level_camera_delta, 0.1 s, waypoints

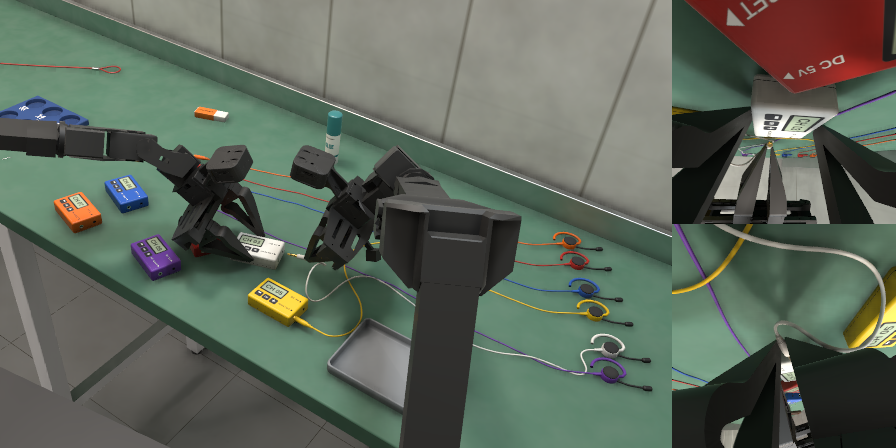R 15 625 723, -54 82 20, -30 4 -95, 5. L -67 634 748, 72 69 -7, 26 -17 95, 45. Camera 659, 5 62 78, 100 -8 0

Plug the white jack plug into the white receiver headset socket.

R492510500500499499495 L501500500501499499490
